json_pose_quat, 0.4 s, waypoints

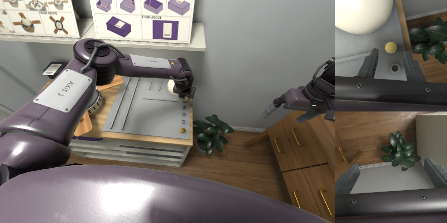R 434 -359 1092, 0 0 -100, 0 100 0, 110. L 628 -2 906, 40 -9 -91, -22 -97 0, 42. Base. Head 10 57. Camera 125 10 1498, 53 10 -84, 18 -98 0
{"right": {"position": [0.434, -0.359, 1.092], "rotation": [0.001, 0.000, -1.000, 0.000], "gripper": 0.110}, "left": {"position": [0.628, -0.002, 0.906], "rotation": [0.025, 0.972, -0.109, 0.207], "gripper": 0.042}, "base": [0.000, 0.000, 0.000], "head": [0.180, 0.994]}

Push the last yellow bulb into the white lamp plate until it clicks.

{"right": {"position": [0.434, -0.359, 1.091]}, "left": {"position": [0.638, -0.004, 0.892]}}
